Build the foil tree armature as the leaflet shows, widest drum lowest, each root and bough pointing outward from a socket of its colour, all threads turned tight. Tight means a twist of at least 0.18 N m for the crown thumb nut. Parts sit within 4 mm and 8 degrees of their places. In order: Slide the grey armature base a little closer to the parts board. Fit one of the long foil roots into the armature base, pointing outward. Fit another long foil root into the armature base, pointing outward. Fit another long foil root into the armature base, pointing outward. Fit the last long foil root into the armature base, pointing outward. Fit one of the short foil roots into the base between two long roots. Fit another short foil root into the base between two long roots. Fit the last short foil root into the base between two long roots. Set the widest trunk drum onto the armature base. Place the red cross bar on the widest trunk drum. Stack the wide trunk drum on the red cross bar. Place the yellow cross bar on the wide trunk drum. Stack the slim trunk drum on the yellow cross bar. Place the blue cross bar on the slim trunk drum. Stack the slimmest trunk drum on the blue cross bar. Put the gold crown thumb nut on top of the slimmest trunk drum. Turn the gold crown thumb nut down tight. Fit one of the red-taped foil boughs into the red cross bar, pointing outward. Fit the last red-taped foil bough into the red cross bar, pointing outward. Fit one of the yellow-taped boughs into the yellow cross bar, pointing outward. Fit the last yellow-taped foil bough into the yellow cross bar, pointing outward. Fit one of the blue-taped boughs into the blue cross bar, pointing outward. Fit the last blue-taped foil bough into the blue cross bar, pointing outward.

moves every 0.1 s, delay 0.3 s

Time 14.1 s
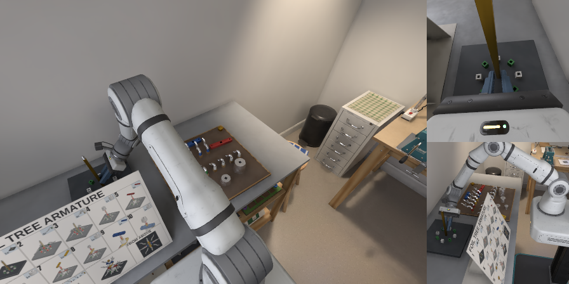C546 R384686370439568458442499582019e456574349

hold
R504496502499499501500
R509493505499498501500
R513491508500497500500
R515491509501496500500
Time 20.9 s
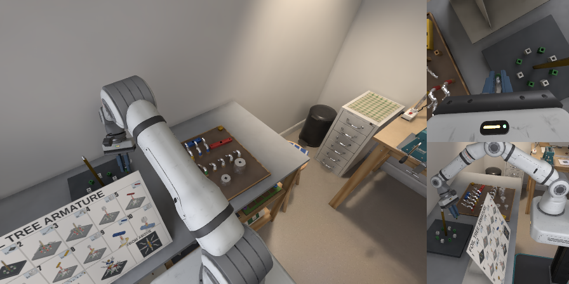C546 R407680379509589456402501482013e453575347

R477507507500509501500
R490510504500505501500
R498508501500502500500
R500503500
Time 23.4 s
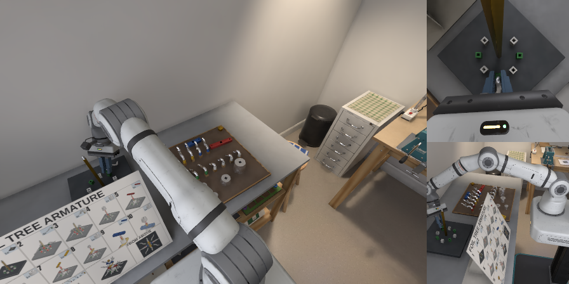C546 R385688381496590457400500509013e445590348

R500502500
R500504500
R500505500
R500504500500500500512
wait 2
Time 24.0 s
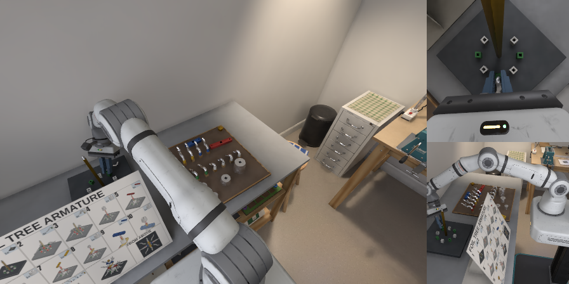C546 R385689381496590457400500509013e445590348

hold
R500498500
R500491502
R501484505
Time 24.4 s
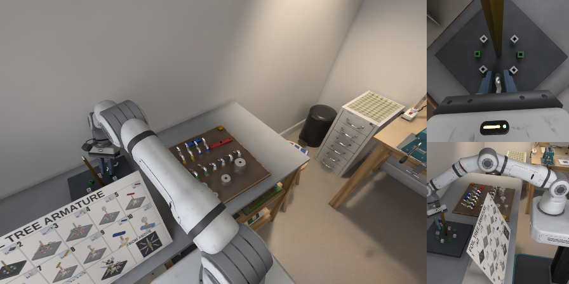C546 R385690381496590457400500509025e445591348

R504478506501498501500
R509477505501495502500
R520479501501492502500
R532482498501490501500
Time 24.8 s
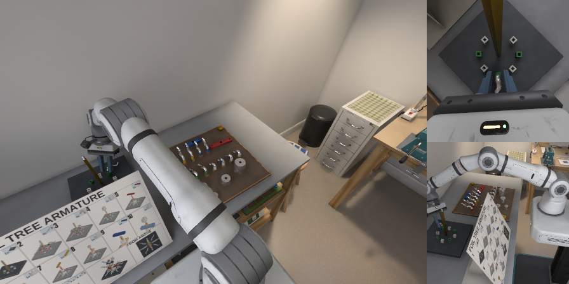C546 R386686382496590457400500509025e445590349

R545488495500488500500
R554494494500486499500
R559499493500486499500
R559501492500487499503
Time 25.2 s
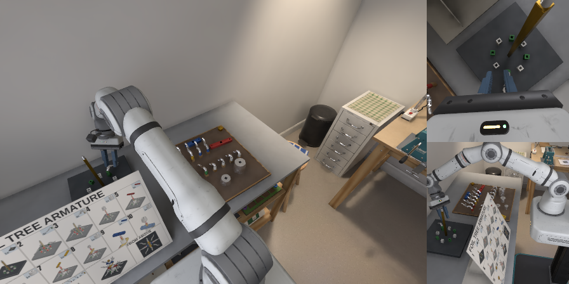C546 R395678383499591458400497497025e449580348

R559502491500487499500
R559503491500487499500
R559503491499487499500
R559503491499488499500
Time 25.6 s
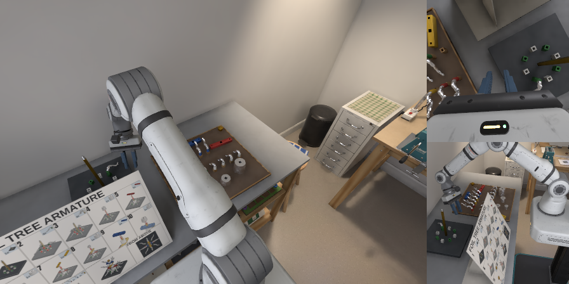C546 R418678380507591459402498479025e458568347

R558503492500487499500
R558503492500487499500
R558504491500487499500
R557505491500487499500
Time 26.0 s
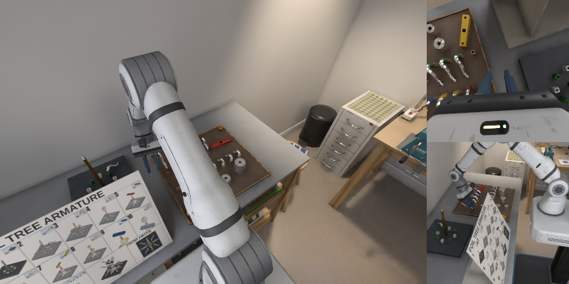C546 R442679377515591460408498462028e467560346

R550505492500486500500
R540506494500487500500
R524509497500491500500
R511511498500495499500
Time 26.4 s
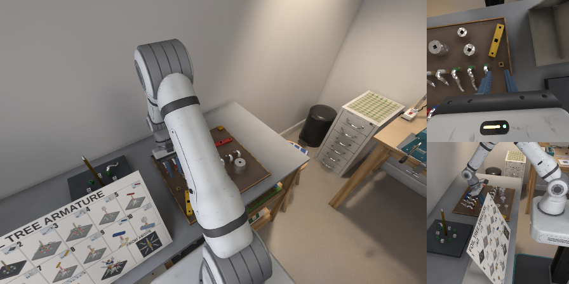C546 R465681373522590464416499446028e476554346

R502508499
R500503500501499500500
hold
hold
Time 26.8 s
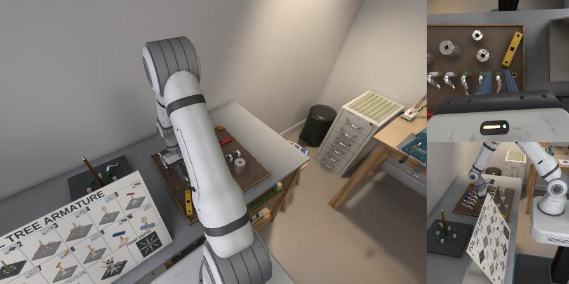C546 R474685372526590466423499436028e480553347

hold
R500504500
R500509500500499500500
R500514501
R500515501
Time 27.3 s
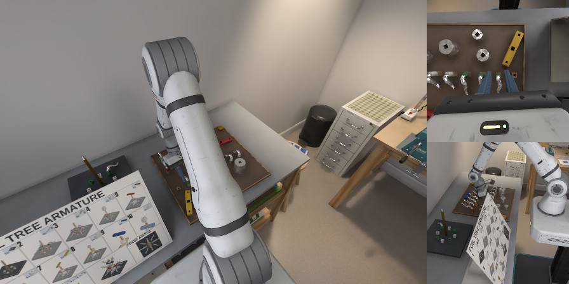C546 R474685372526591467423499436028e480553347

R500513500
R500510499
R500507499
hold
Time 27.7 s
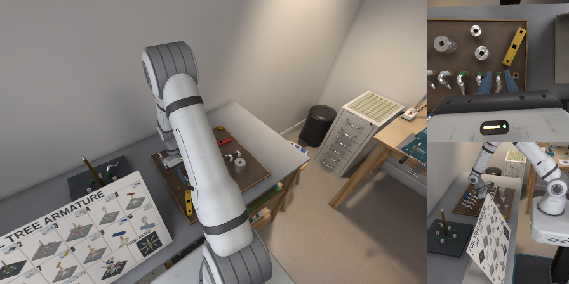C546 R474690373527591467424499435028e478556349

hold
R500500500500500500483
hold
hold
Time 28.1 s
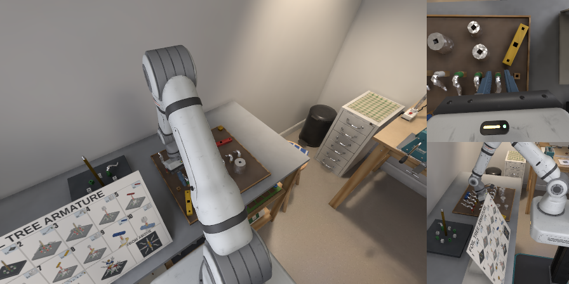C546 R474693372527591467424499435028e478558351

hold
hold
hold
hold
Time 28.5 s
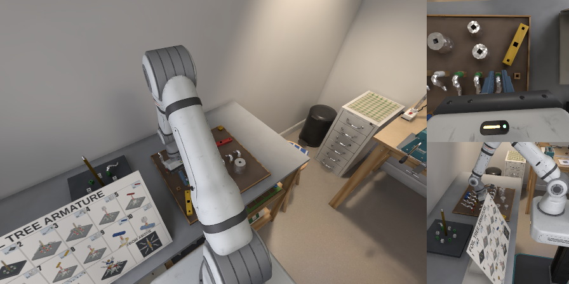C546 R473693372527591467424499435014e478558351

hold
R500497500
R500494500
R500490500
R500488500
R500484500
R499481500500499500500
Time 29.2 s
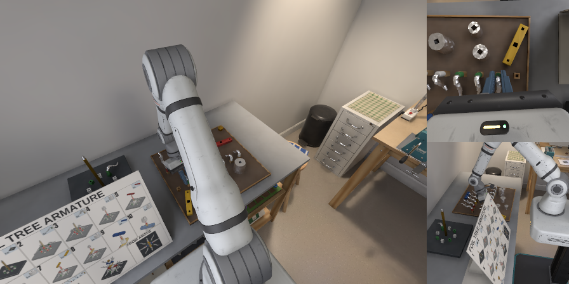C546 R473692372527591467424499435013e478558350

R492477501500497501500
R482475502499494502500
R467475505499492502500
R456478506499491502500
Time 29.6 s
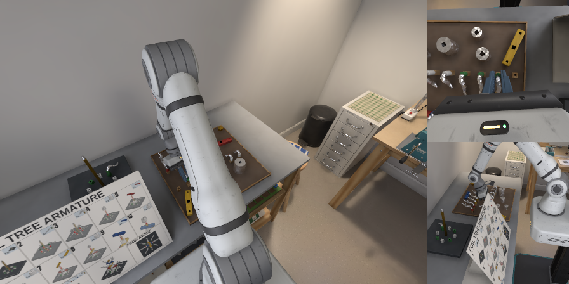C546 R473687372527591468424499435013e479554347

R448483508499491503500
R446488510499492503500
R445493512498493502500
R445496513498493501500
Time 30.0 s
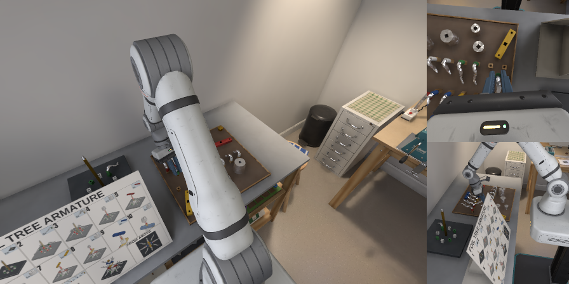C546 R462676374528591470431497428013e475550342

R445498513498493501500
R445499513499493502500
R445499513499493502500
R445500513499493502500
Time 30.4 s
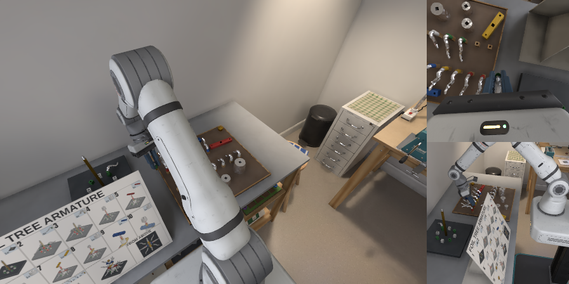C546 R440672378529591470439493421013e465556341

R445500512499493502500
R445501510499492503500
R444502507500491503500
R444503503501491502500
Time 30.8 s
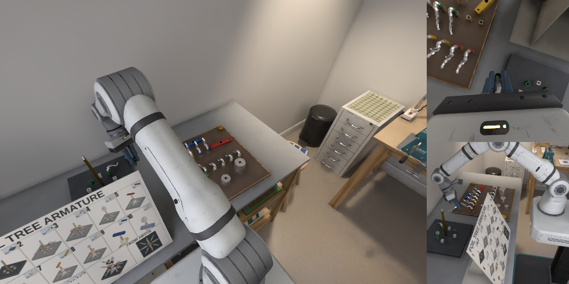C546 R417672383530591472448491415013e454568343

R445506495503490502500
R448509487504488501500
R453512478505486500500
R458514473505485499500
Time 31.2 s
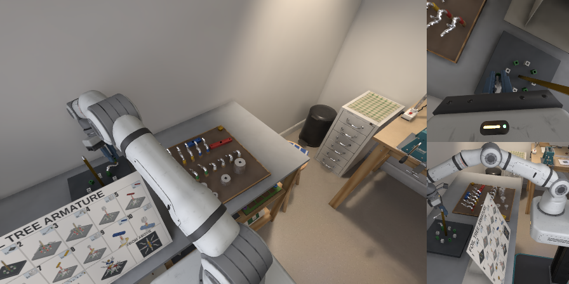C546 R395672386530592475458489410013e442586343

R466515474505485499500
R475515479505486499500
R486515488503489499500
R494514495502493499500
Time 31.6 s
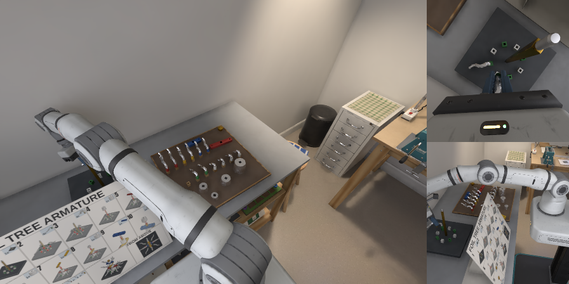C546 R376677378534593486475495403013e431601335

R499509499
hold
hold
hold
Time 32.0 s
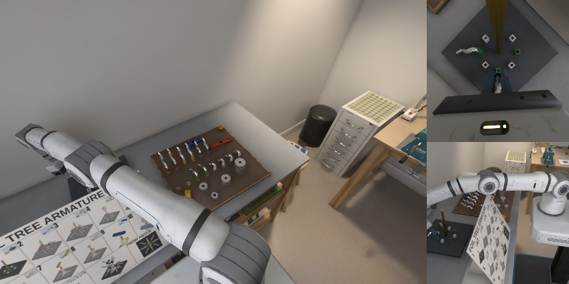C546 R368683372537593496491500400013e426608330

hold
R503500500
R506501499
R507501499
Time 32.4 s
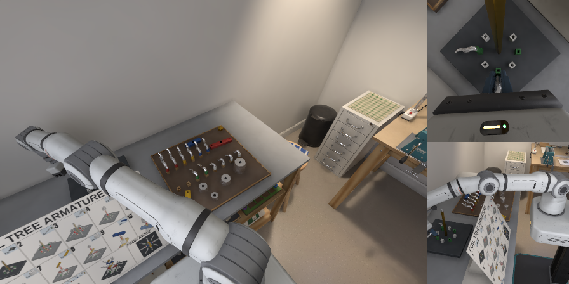C546 R368684372537593497491500400013e425608329

R506501498501500501500
R504502499
R502502499
R501503500
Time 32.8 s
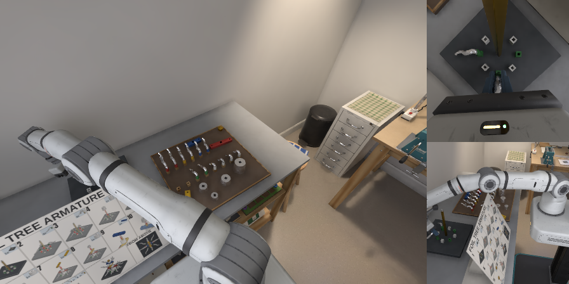C546 R370684372537593497491500400013e426605329

R500504500
R500504500
R500504500
R500504500
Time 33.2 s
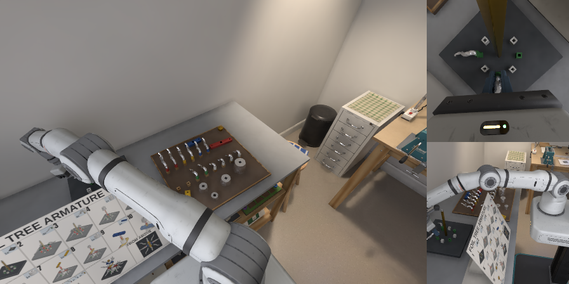C546 R371686372536593498491501400013e427602329

R500503500
R500502500
hold
hold
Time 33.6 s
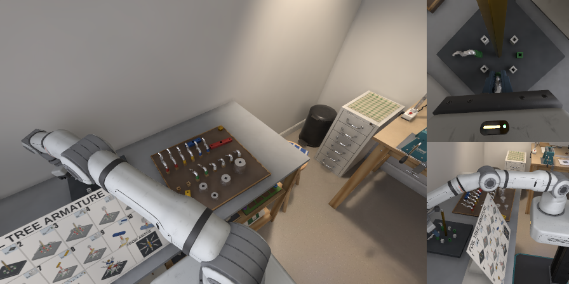C546 R371687372537593498491501400013e426603329

hold
R500502500
R500504500
R500505500
R500504500500500500512
hold
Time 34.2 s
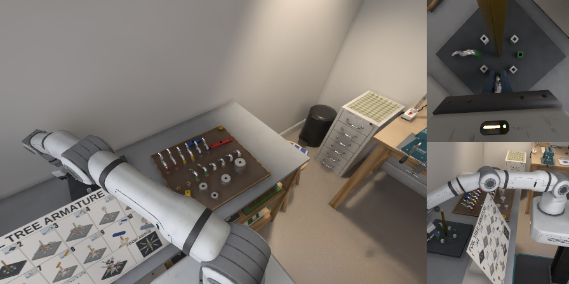C546 R371688372536593498491501400013e426603330

hold
hold
R500498499
R498492499
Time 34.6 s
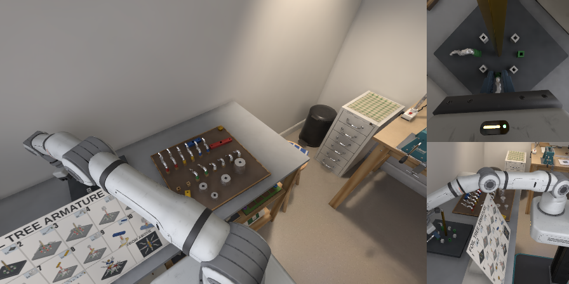C546 R371690372536593498491501400023e426605330

R497484500500501500500
R497480502499503500500
R500481504498505501500
R508482512497508501500
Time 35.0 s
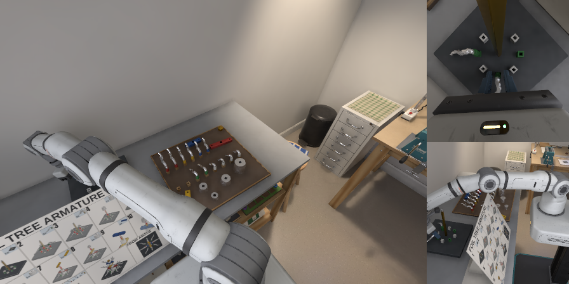C546 R371689372537593497491501400025e426604329

R518482520496511501500
R530486527496514500500
R540491529496515499500
R548496525496514498500
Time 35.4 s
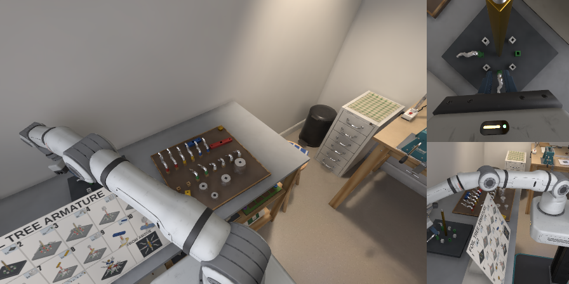C546 R370682373536593494487499401025e428603331

R553498519496512497500
R556500510496510496500
R557500504497509496503
R557500499498508496500
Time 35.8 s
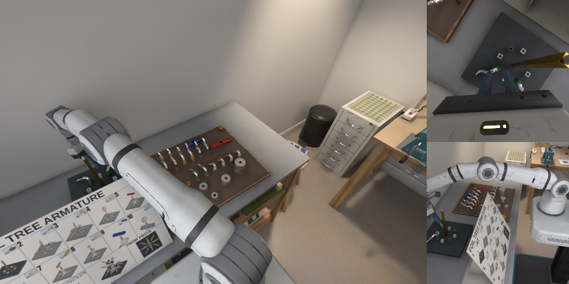C546 R386677385534592481466493406025e436596341

R557500496498508495500
R557501495498508495500
R557502494499507496500
R557501493499507496500
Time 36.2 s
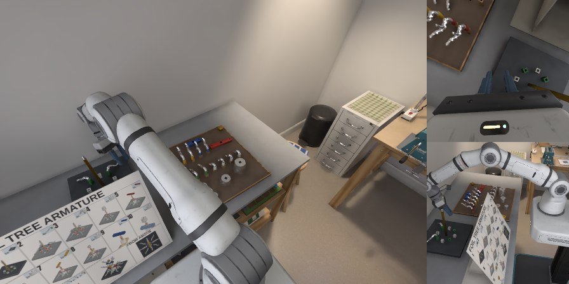C546 R408678387535590472453491412028e446582346

R557501492499507496500
R556501493499507496500
R557502493499507496500
R557502492499507496500
